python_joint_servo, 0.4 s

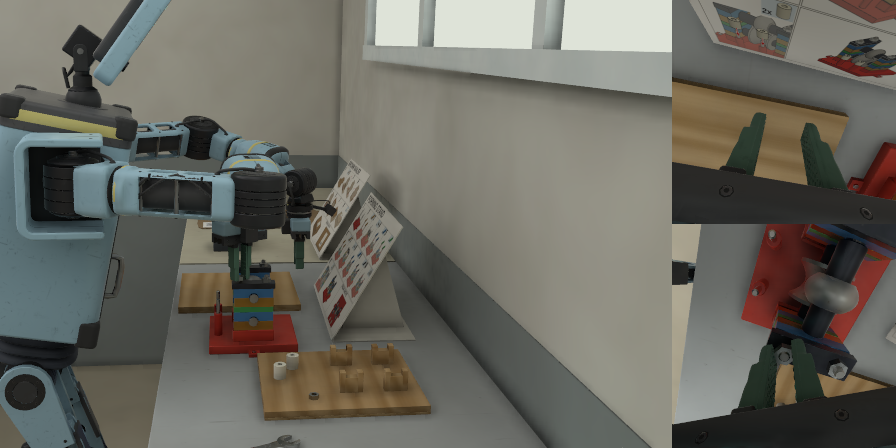R joints 101 30 -92 122 88 -88 -24, 342 -83 166, 0 -1 -100, 90 43 0, 16. L joints 105 33 -111 79 -83 71 36, 546 227 100, 1 0 -100, -14 -99 0, 35. Torso joints 500. Base. Camera 70 -1742 648, 27 94 -22, 96 -27 3
right.servo_j([1.759, 0.517, -1.613, 2.123, 1.531, -1.541, -0.413])
right.gripper.move(0.016)
left.servo_j([1.841, 0.575, -1.942, 1.377, -1.453, 1.247, 0.632])
left.gripper.move(0.035)
torso.move(0.500)
base.move(0.000, 0.000, 0.000)

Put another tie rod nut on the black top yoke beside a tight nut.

right.servo_j([1.746, 0.521, -1.606, 2.124, 1.518, -1.550, 0.545])
right.gripper.move(0.009)
left.servo_j([1.838, 0.573, -1.943, 1.374, -1.452, 1.246, 0.632])
